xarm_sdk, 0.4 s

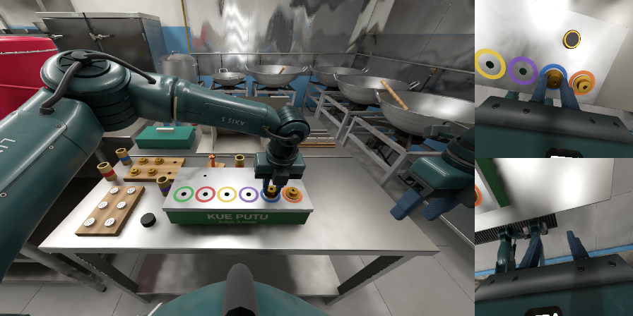R 296 -341 195, 0 0 -100, 0 -100 0, 50. L 417 -92 124, 13 0 -99, 0 -100 0, 26. Base. Head 1 38. Camera 115 1 468, 79 1 -62, 1 -100 0
right.set_servo_cartesian([296.0, -340.6, 195.0, -180.0, 0.3, 0.0])
right.set_gripper_position(386)
left.set_servo_cartesian([417.0, -92.4, 123.7, -179.9, -7.6, 0.1])
left.set_gripper_position(197)
base.move(0.0, 0.0, 0.0)
head.move(0.7, 38.1)

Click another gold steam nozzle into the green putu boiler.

right.set_servo_cartesian([296.2, -340.7, 194.6, -180.0, 0.3, 0.0])
left.set_servo_cartesian([417.1, -92.5, 106.8, -179.8, -7.5, 0.1])
left.set_gripper_position(0)
